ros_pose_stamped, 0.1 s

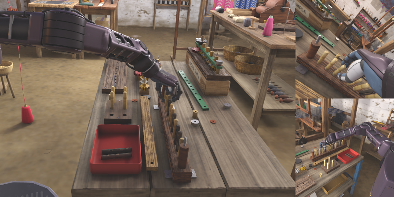R 623 -280 85, 12 0 -99, 94 -33 12, 24, tips 13 22 104, 20 58 105, 5 57 105, -9 34 53, -18 32 48. Base. Camera 218 -1013 482, 37 82 -43, 92 -39 5
pose: {position: {x: 0.6231, y: -0.2798, z: 0.0847}, orientation: {x: 0.814, y: 0.578, z: 0.051, w: 0.037}}
gripper: {position: 0.0236}
thumb: {thumb_x: 0.0127, thumb_y: 0.0216, thumb_z: 0.1043}
index: {index_x: 0.0197, index_y: 0.0580, index_z: 0.1054}
middle: {middle_x: 0.0054, middle_y: 0.0574, middle_z: 0.1050}
ring: {ring_x: -0.0087, ring_y: 0.0339, ring_z: 0.0533}
little: {little_x: -0.0182, little_y: 0.0320, little_z: 0.0475}
base: {forward: 0.0000, left: 0.0000, turn_left: 0.000}

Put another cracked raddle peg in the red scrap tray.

pose: {position: {x: 0.6231, y: -0.2814, z: 0.0848}, orientation: {x: 0.814, y: 0.578, z: 0.046, w: 0.036}}
gripper: {position: 0.0235}
thumb: {thumb_x: 0.0128, thumb_y: 0.0222, thumb_z: 0.1041}
index: {index_x: 0.0196, index_y: 0.0575, index_z: 0.1052}
middle: {middle_x: 0.0054, middle_y: 0.0571, middle_z: 0.1043}
ring: {ring_x: -0.0088, ring_y: 0.0340, ring_z: 0.0546}
little: {little_x: -0.0172, little_y: 0.0320, little_z: 0.0485}
base: {forward: -0.0001, left: 0.0001, turn_left: 0.000}
